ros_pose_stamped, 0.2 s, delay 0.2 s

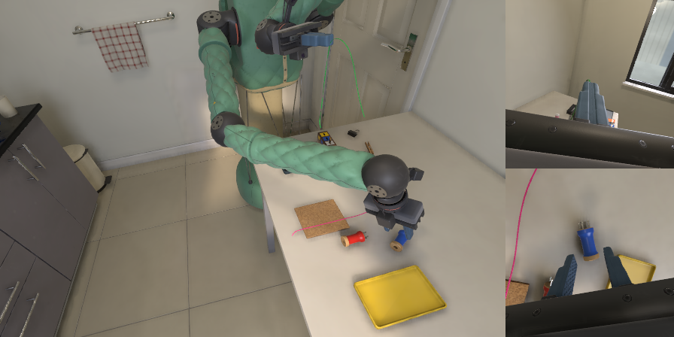R 1045 9 69, 14 36 -92, 85 44 29, 40. L 802 -104 471, 95 25 16, 26 -97 0, 0. Camera 1303 -389 647, -72 14 -68, 28 96 -10
right_pose: {position: {x: 1.0448, y: 0.0087, z: 0.0687}, orientation: {x: -0.493, y: -0.848, z: -0.192, w: 0.032}}
right_gripper: {position: 0.0400}
left_pose: {position: {x: 0.8019, y: -0.1042, z: 0.4711}, orientation: {x: -0.644, y: -0.084, z: -0.754, w: 0.098}}
left_gripper: {position: 0.0000}

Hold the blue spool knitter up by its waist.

right_pose: {position: {x: 1.0450, y: 0.0089, z: 0.0686}, orientation: {x: -0.493, y: -0.848, z: -0.192, w: 0.032}}
left_pose: {position: {x: 0.8020, y: -0.1041, z: 0.4710}, orientation: {x: -0.644, y: -0.085, z: -0.754, w: 0.098}}
left_gripper: {position: 0.0003}
